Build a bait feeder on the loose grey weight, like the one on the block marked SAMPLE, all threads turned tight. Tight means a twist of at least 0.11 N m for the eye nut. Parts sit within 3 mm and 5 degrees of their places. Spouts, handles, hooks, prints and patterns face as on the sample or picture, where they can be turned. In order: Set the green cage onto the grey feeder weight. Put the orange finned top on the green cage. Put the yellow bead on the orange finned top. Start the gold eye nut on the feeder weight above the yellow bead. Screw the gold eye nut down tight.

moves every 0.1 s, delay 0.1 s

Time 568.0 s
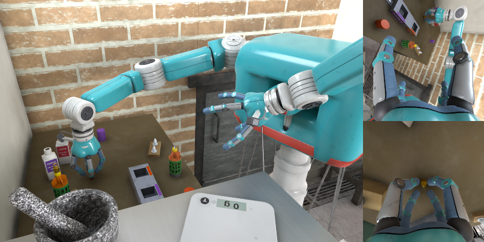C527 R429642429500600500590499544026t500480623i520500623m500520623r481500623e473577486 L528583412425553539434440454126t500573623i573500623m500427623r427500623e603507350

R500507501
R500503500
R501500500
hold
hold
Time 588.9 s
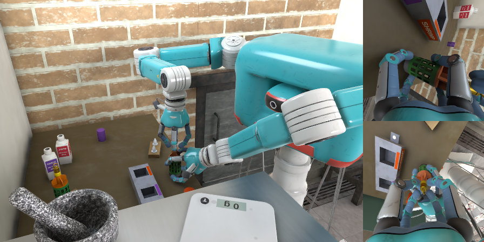C527 R497618436499600500599501517022t500482623i518500623m500518623r482500623e470569503 L494637436426553541433439457048t500529623i536500623m500467623r475500623e563560370

R500498501501447501500
R501499501501447500500
R501499500501447500500
R500498500501447501500e500495499
R500498501501448501500
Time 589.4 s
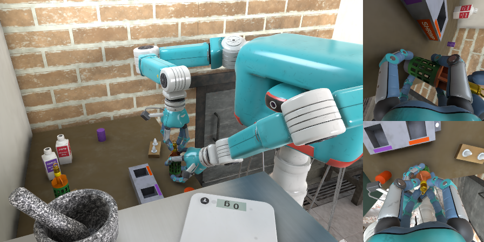C527 R497618436499600500538501593022t500482623i518500623m500518623r482500623e469567503 L494637436426553541433439457048t500529623i536500623m500467623r475500623e563560370

R501499501501452500500
R501499500501460500500
R501499500500477500500
R501498501500492500500
hold
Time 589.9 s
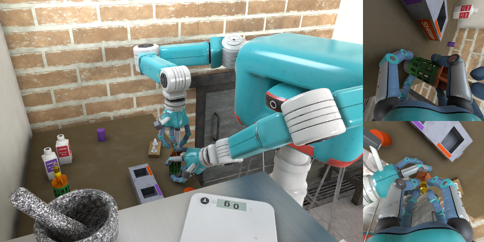C527 R497618436499600500472500596022t500482623i518500623m500518623r482500623e469567504 L494637436426553541433439457048t500529623i536500623m500467623r475500623e563560370

hold
R501499500t500505500i496500500m500496500r504500500
R501499500500501500500i495500500r505500500
R501499500500502500500t500506500m500495500r505500500
R500499501500502500500t500506500i495500500m500495500r505500500
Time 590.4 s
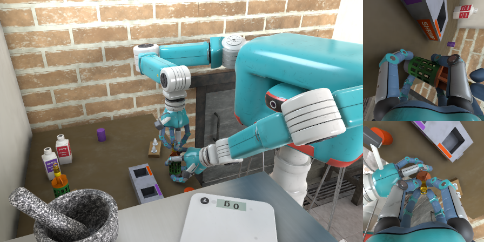C527 R497618436499600500473500596014t500487623i514500623m500514623r486500623e469567503 L494637436426553541433439457048t500529623i536500623m500467623r475500623e563560370

R500499501500502500500t500505500i495500500m500495500r505500500
R501498500500504500500t500501500i495500500m500499500r505500500
R501498500499517500500t500503498i497500498m500497498r503500498
R501499501499533500500t500507496i493500495m500492495r508500495
R500499501499544500500t500510495i488500493m500487493r512500493
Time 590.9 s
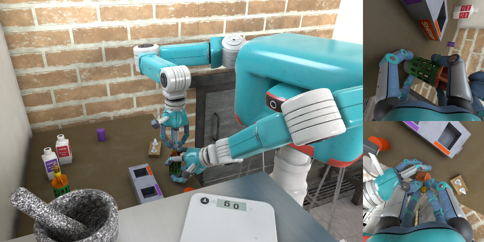C527 R497618436499600500500500600010t500489623i512500623m500513623r488500623e469567504 L494637436426553541433439457048t500529623i536500623m500467623r475500623e563560370

R501499500499550500500t500510495i487500493m500486493r514500493
R501498500499553500500r513500493
R501498501499553500500
R500498501499553500500e500499500
R500498500499553500500
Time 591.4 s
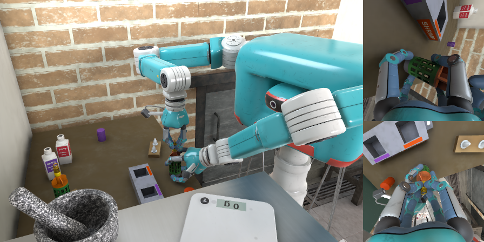C527 R497618436499600500583501556008t500490623i511500623m500512623r489500623e469568503 L494637436426553541433439457048t500529623i535500623m500467623r475500623e563560370

R501498500499553500500
R501498501499553500500
R501498501498553500500
R501498500498554500500
R501498500499553499500
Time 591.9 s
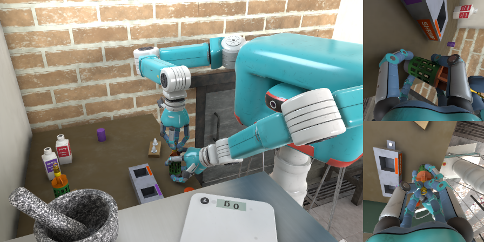C527 R497618436498600500591501460008t500490623i511500623m500512623r489500623e470570504 L494637436426553541433439457048t500529623i535500623m500467623r475500623e563560370

R501498500499553499500
R501498501499553500500
R500498501499553500500
R500498500499553500500
R501499500499553500500
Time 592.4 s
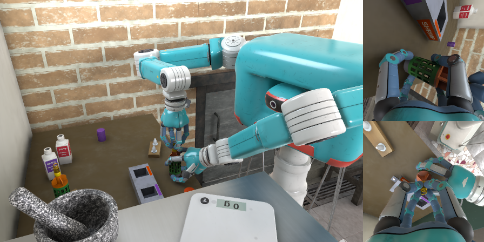C527 R496618436499600500515500401008t500490623i511500623m500512623r489500623e470572503 L494637436426553541433439457048t500529623i536500623m500467623r475500623e563560370

R501498501499553500500e500500500
R501498501499554500500
R500499500498554500500
R500498500498553500500
R501498501499553500500
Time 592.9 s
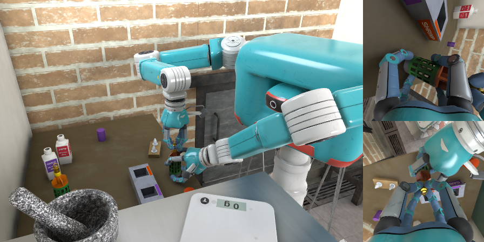C527 R496618436499600500425499434008t500490623i511500623m500512623r489500623e470573503 L494637436426553541433439457048t500529623i536500623m500467623r475500623e563560370

R501498501499553500500
R501498500499553500500
R501498500499553500500
R500498501499553500500
R500498501498552500500
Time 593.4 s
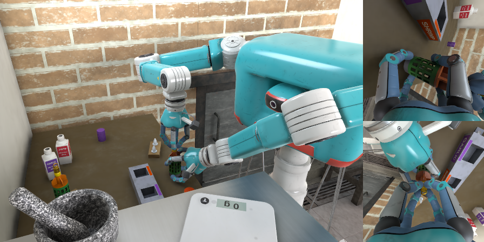C527 R496618436499600500404499529008t500490623i511500623m500512623r489500623e471576503 L494637436426553541433439457048t500529623i536500623m500467623r475500623e563560370

R501498500498547500500
R501498501499539500500
R501498501500523500500
R501498500500508500500
hold
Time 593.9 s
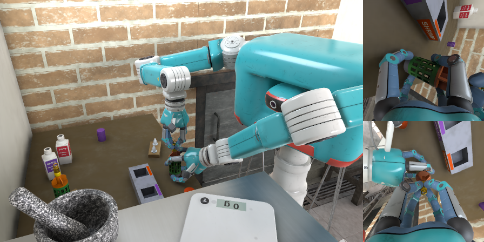C527 R497618436499600500435499576008t500490623i511500623m500512623r489500623e471577503 L494637436426553541433439457048t500529623i536500623m500467623r475500623e563560370

hold
Rt500507496i491500495m500490495r510500495
R500498501500496500500t500502499i497500499m500496499r503500499
R500498501500482500500t500499500i501500500m500501500r499500500
R501498501501467501500t500498500i502500500m500502500r498500500e498492501
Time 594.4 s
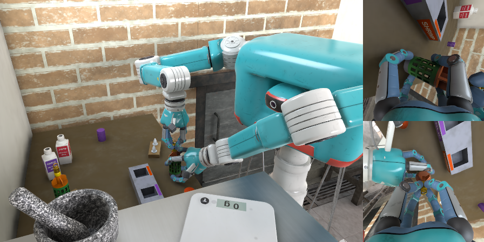C527 R496618436499600500427500568010t500489624i512500623m500512624r488500624e471577503 L494637436426553541433439457048t500529623i536500623m500467623r475500623e563560370

R501499501501456501500t500497500i503500500m500503500r497500500
R501499500501450500500t500496499i504500499m500504499r496500499
R501499501501447500500t500493500i506500500m500506500r494500500
R501499501501447500500t500495500i504500500m500503500r496500500
R501499500501447500500t500497500
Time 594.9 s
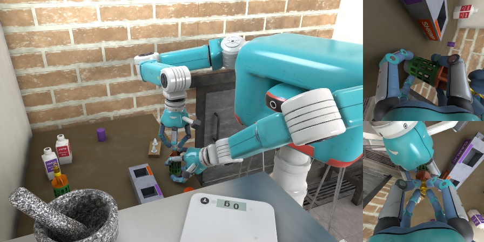C527 R497618436499600500402499482022t500482623i517500623m500518623r483500623e470574503 L494637436426553541433439457048t500529623i536500623m500467623r475500623e563560370

R500498500501446500500
R500498500501447500500
R500499501501447501500
R501499501501446501500
R501498500501447500500
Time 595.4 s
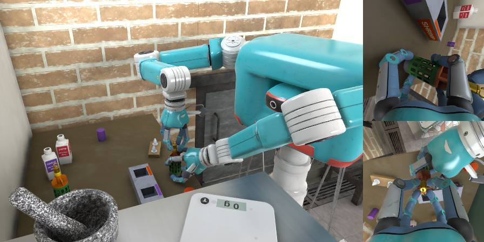C527 R497618436499600500464499407023t500482623i518500623m500518623r482500623e470572503 L494637436426553541433439457048t500529623i536500623m500467623r475500623e563560370

R501498500501448500500
R500499501501447500500
R501499501501447500500
R501498500501447501500
R501498500501446501500
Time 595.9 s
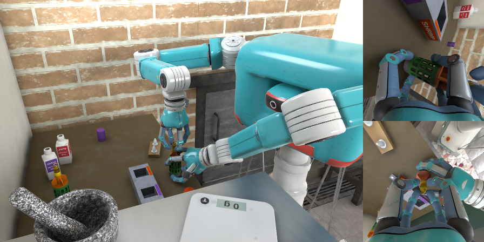C527 R497618436499600500559500420023t500482623i518500623m500518623r482500623e470571503 L494637436426553541433439457048t500529623i535500623m500467623r475500623e563560370

R501499501501447500500
R500499501501447500500
R500498500501447501500e499494501
R501498500501447501500
R501499501501447500500
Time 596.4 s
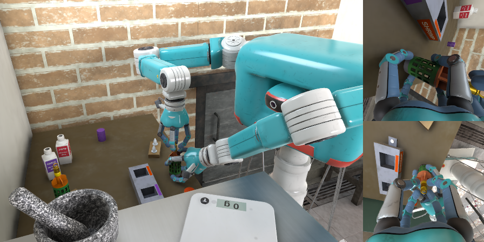C527 R497618436499600500600501507023t500482623i518500623m500518623r482500623e469568503 L494637436426553541433439457048t500529623i535500623m500467623r475500623e563560370

R500499501501447500500
R500498500501447501500
R501498500501447501500
R501499501501446500500
R501499501501446500500
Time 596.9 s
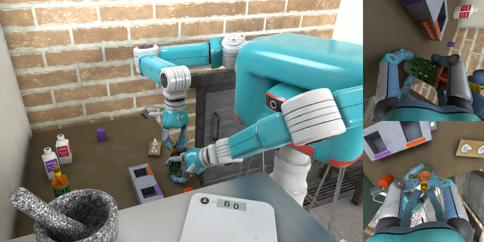C527 R496618436499600500548501588023t500482623i518500623m500518623r482500623e469567503 L494637436426553541433439457048t500529623i535500623m500467623r475500623e563560370

R501499500501447500500
R501499500501453500500
R500498501500460500500
R500498501500476500500
hold
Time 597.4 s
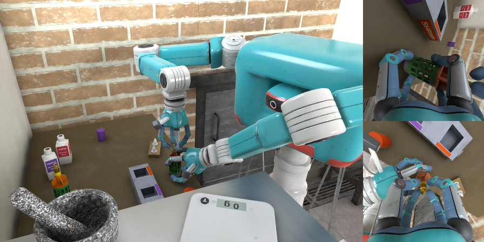C527 R496618436499600500472500596023t500482623i518500623m500518623r482500623e469567504 L494637436426553541433439457048t500529623i536500623m500467623r475500623e563560370

hold
hold
Rt500505500i496500500m500495500r505500500
R501499500500501501500
Rt500505500i495500500m500495500r506500500
R501498500500502500500t500505500i495500500m500494500r506500500
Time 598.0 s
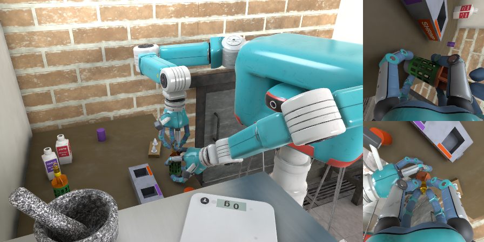C527 R497618436498600500473500596014t500486623i515500623m500514623r486500624e469567503 L494637436426553541433439457048t500529623i535500623m500467623r475500623e563560370

Rt500505500i495500500m500494500r506500500
R500498501500504500500t500505500i495500500m500498500r504500500
R500499501499518500500t500502499i498500499m500496498r504500498
R501499500499533500500t500505497i493500496m500490495r509500495
R501499500499544500500t500508495i488500493m500485492r514500492e500499499
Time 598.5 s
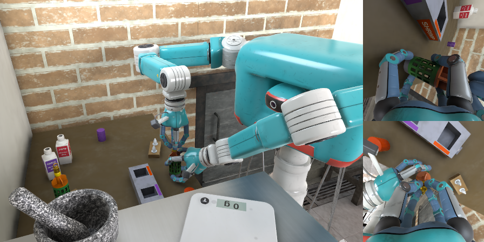C527 R497618436499600500500500600010t500489624i512500624m500512624r489500624e469567503 L494637436426553541433439457048t500529623i536500623m500467623r475500623e563560370

R501499500499550500500t500509494i486500492m500484491r515500491
R500499501499552500500i487500493m500485492
R500498501499552500500m500486492r514500492
R501498500499553500500
R501498500498553500500
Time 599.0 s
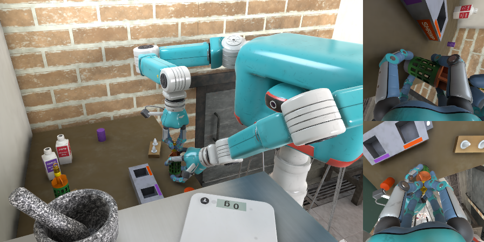C527 R497618436499600500583501556008t500489623i511500623m500511623r490500623e469568503 L494637436426553541433439457048t500529623i535500623m500467623r475500623e563560370

R501498501498554500500
R500498501499553500500
R500498500499553499500
R501498500499553500500
R501498501499553500500t500507497i489500494m500488494r511500494
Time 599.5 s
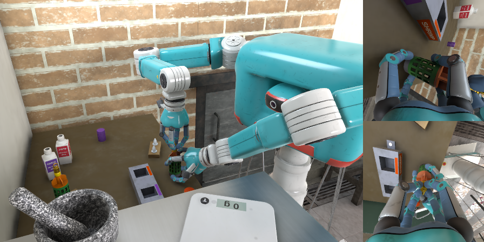C527 R496618436499600500592501460008t500489623i511500623m500511623r490500623e470570503 L494637436426553541433439457048t500529623i535500623m500467623r475500623e563560370

R501498501499553500500t500506497i491500495m500490495r509500495
R501498501499553500500e500500500
R501498500499553500500
R501498500499553500500r510500495
R501498500499553500500
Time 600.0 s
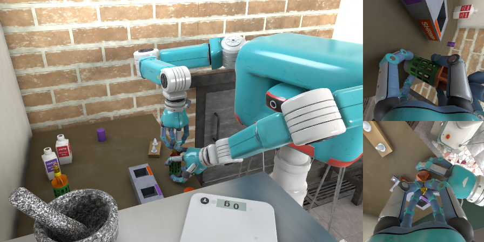C527 R497618436499600500515500401008t500489623i511500623m500511624r489500623e470571503 L494637436426553541433439457048t500529623i535500623m500467623r475500623e563560370

R500498501498553500500
R500498501498553500500
R501498501499553500500
R501498500499553500500
R501498500499553500500
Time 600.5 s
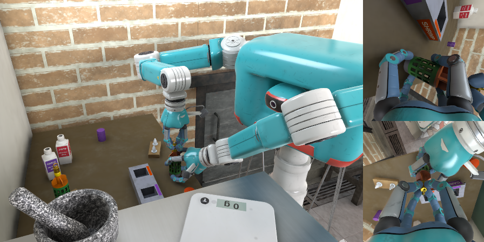C527 R497618436498600500425499434008t500489623i511500623m500511624r489500623e470573503 L494637436426553541433439457048t500529623i535500623m500467623r475500623e563560370

R501498501498553500500
R501498501498553500500e500501501
R501498501499553499500
R500498500499554499500
R500498500499553500500
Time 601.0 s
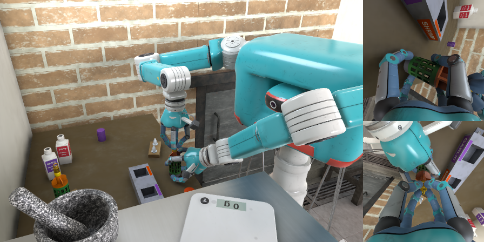C527 R496618436499600500404499529008t500489623i511500623m500511624r489500623e470575503 L494637436426553541433440457048t500529623i535500623m500467623r475500623e563560370

R501498501499548500500
R501498501499540500500
R501498500499523500500
R501498500500508500500
hold
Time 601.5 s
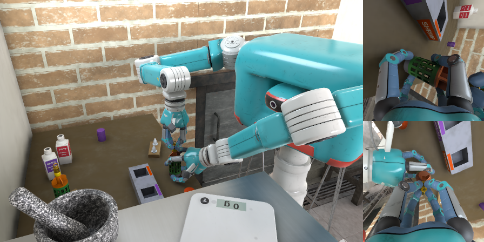C527 R497618436499600500435500576008t500489623i511500623m500511624r489500623e471577503 L494637436426553541433439457048t500529623i535500623m500467623r475500623e563560370

hold
R500498501500499501500t500505497i492499496m500491495r509499495
R500498501500496501500t500502499i496500498m500496498r504500498
R501498501500482500500t500499500i501500500m500501500r499500500
R501498500500467500500t500498500i502500500m500502500r498500500
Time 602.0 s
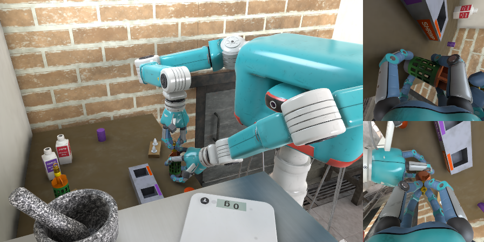C527 R497618436499600500427499568010t500488623i512500623m500512624r488500624e471577503 L494637436426553541433440457048t500529623i535500623m500467623r475500623e563560370

R501498500501456500500t500497500i503500500m500503500r497500500
R500499500501450500500t500496500i504500500m500503500r496500500
R500499501501447500500t500495500i505500500m500506499r494500499
R501499501501446500500m500504499
R501498500501447500500i502500500r497500500
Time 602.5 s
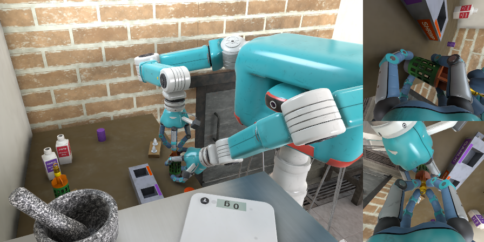C527 R496618436499600500402499482021t500483623i517500623m500517623r483500623e470575503 L494637436426553541433439457048t500529623i535500623m500467623r475500623e563560370

R501498500501447501500m500501500
R501499501501447501500
R501499501501446500500
R500498500501446500500e499493501
R500498500501447500500
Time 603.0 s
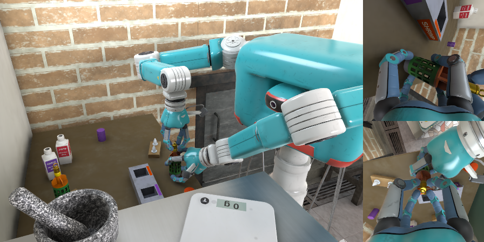C527 R496618436499600500463499407023t500482623i518500623m500518623r481500623e470572503 L494637436426553541433439457048t500529623i535500623m500467623r475500623e563560370

R501499501501447500500
R501499501501447500500
R501498500501447501500
R501498500501447501500
R501499501501447500500
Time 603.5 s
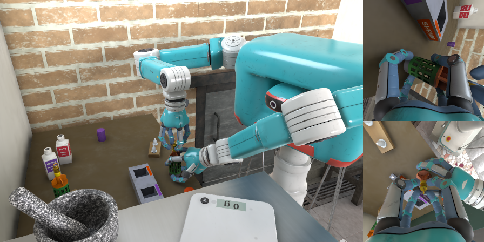C527 R497618436499600500559501419023t500482623i518500623m500518623r481500623e470570503 L494637436426553541433439457048t500529623i535500623m500467623r475500623e563560370

R500499501501446500500
R500499500501447501500
R501498500501447501500
R501498501501446500500
R501499501501447500500
